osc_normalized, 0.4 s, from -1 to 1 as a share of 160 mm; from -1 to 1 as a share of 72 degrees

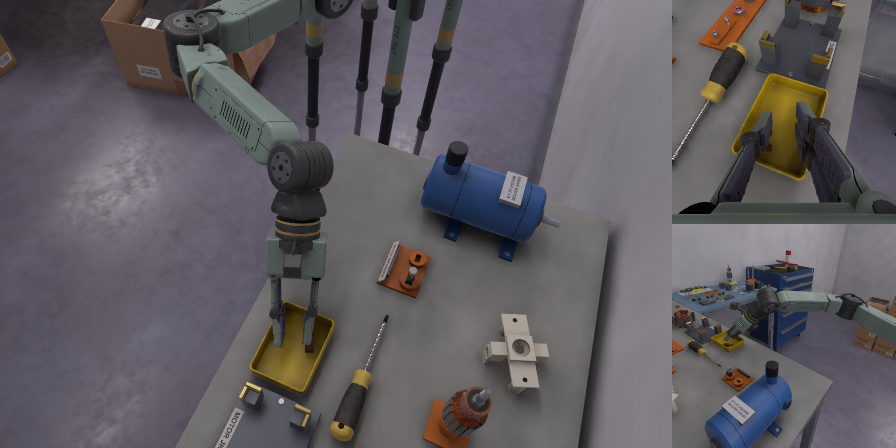R 806 472 44, 53 43 -73, 63 -78 0, 28. Camera 985 681 768, -42 -33 -84, -66 75 4

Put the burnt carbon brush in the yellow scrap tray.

[-0.020, -0.020, 0.217, -0.020, 0.021, 0.000, 0.54]
